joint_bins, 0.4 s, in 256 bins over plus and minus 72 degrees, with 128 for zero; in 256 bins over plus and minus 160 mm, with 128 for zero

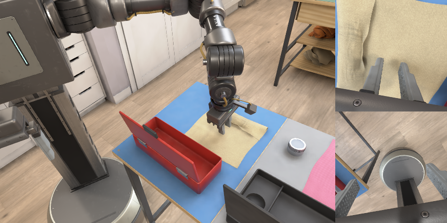R joints 139 -12 -130 99 -33 40 -155, 455 37 1077, 0 0 -100, 0 -100 0, 110. L joints 95 72 -118 99 -75 -8 -42, 394 580 841, -7 16 -98, 36 -92 -17, 26. Torso joints 730. Base. Camera 846 236 1444, -70 23 -67, 41 91 -11

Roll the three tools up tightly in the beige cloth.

128 128 128 128 128 128 128 255 126 123 135 136 133 135 140 60 128 128 128 128
